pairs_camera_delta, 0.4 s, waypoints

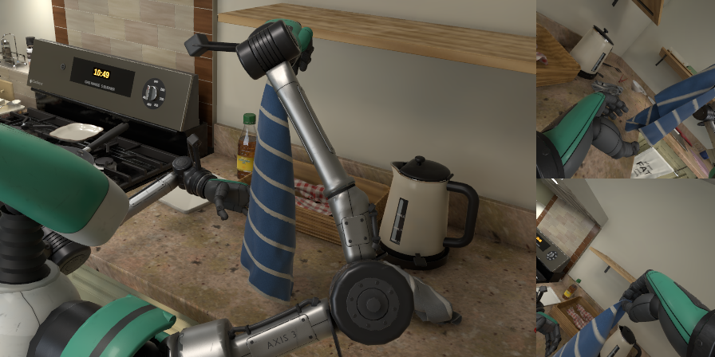R 15 -177 934, 7 41 91, 15 -91 40, 0, tips 12 49 121, 18 55 126, 3 53 125, -12 48 122, -28 50 109. L -55 75 1204, 20 54 -82, -98 5 -21, 60, tips 15 -9 124, 21 -84 125, 4 -84 125, -13 -84 122, -27 -87 109. Base. Camera 1638, 4 -91 -42

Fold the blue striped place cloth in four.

R: position x=+0 y=+0 z=+0 rotation rx=+0.0 ry=-0.1 rz=+0.0 thumb thumb_x=+7 thumb_y=+19 thumb_z=-10 index index_x=+2 index_y=-17 index_z=-7 middle middle_x=+2 middle_y=-8 middle_z=-4 ring ring_x=+0 ring_y=+0 ring_z=+0 little little_x=+0 little_y=+1 little_z=+0 | L: position x=-2 y=+1 z=-1 rotation rx=+0.2 ry=-0.4 rz=+0.1 thumb thumb_x=+0 thumb_y=+0 thumb_z=+0 index index_x=+0 index_y=+0 index_z=+0 middle middle_x=+0 middle_y=+1 middle_z=+0 ring ring_x=+0 ring_y=+1 ring_z=+0 | base forward=+0 left=+0 turn_left=+0.0
